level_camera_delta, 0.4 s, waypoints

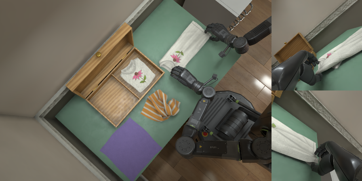R 437 1307 536, -21 94 27, -59 -34 73, 33, tips 15 23 124, 21 71 125, 4 71 125, -13 71 121, -28 73 109. L 244 1305 310, -43 82 38, 61 58 -54, 33, tips 15 -23 124, 21 -70 125, 4 -71 125, -13 -70 121, -28 -73 109. Base. Camera 2115, 0 99 15, 100 0 0

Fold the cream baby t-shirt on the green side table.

R539415465482490485500t500500500i500500500m500500500r500500500l501500500 L532412458472500469501t500500500i500500500m500499500r500500500l500500500
